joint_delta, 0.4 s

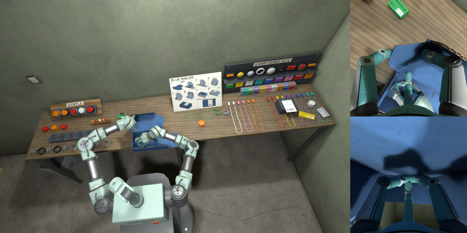R joints 69 22 -67 95 -110 70 73, 519 83 865, 5 75 -66, -89 34 32, 1, tips 0 -5 143, 5 8 144, -11 6 147. L joints 115 20 -107 90 -126 95 13, 628 109 985, 49 15 -86, 78 -50 37, 66, tips 0 41 146, 36 -21 146, -35 -21 147. Torso joints 245. Base. Camera -188 -295 2238, 55 4 -83, -9 -99 -10

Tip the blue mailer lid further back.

R494498492496498503499506t500493504i505498502m500500500 L536335393380493630470499t500501500i498502500m500500500 B500500500
